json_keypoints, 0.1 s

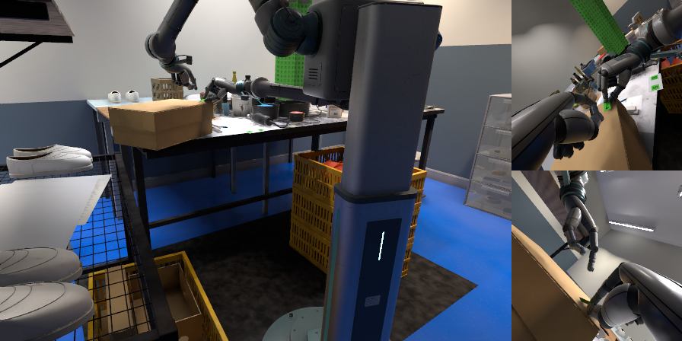R 519 378 946, 37 67 -64, 19 62 76, 0, tips 16 43 122, 17 53 120, 7 33 71, -8 28 64, -17 31 56. L 439 458 970, 23 -10 -97, -88 41 -25, 0, tips 33 -78 94, 29 -110 116, 5 -29 74, -8 -26 69, -19 -28 65. Camera -800 504 1083, 92 -23 -32, -24 -97 1
{"right": {"points": [473.6, 297.6, 1022.6, 516.6, 372.1, 938.4, 520.4, 384.5, 953.7], "thumb": [16.2, 42.7, 122.4], "index": [17.3, 52.7, 119.8], "middle": [6.7, 33.1, 70.8], "ring": [-7.5, 28.4, 64.1], "little": [-16.7, 31.1, 56.4]}, "left": {"points": [411.4, 469.8, 1086.2, 430.3, 461.7, 967.5, 447.8, 453.4, 972.5], "thumb": [33.1, -77.7, 94.4], "index": [28.9, -110.3, 115.7], "middle": [5.3, -29.0, 73.9], "ring": [-8.1, -25.9, 68.6], "little": [-19.2, -28.2, 64.9]}}

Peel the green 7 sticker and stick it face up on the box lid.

{"right": {"points": [473.6, 297.8, 1022.6, 516.6, 372.2, 938.2, 520.5, 384.8, 953.8], "thumb": [18.3, 54.7, 117.4], "index": [19.2, 41.9, 115.5], "middle": [7.4, 33.2, 70.1], "ring": [-7.8, 28.4, 63.1], "little": [-16.6, 31.3, 57.5]}, "left": {"points": [412.7, 469.2, 1085.2, 431.6, 461.1, 966.6, 449.1, 452.8, 971.6], "thumb": [33.3, -77.5, 95.0], "index": [29.2, -110.3, 115.5], "middle": [5.3, -29.0, 73.7], "ring": [-8.8, -26.2, 69.1], "little": [-18.5, -29.0, 65.4]}}
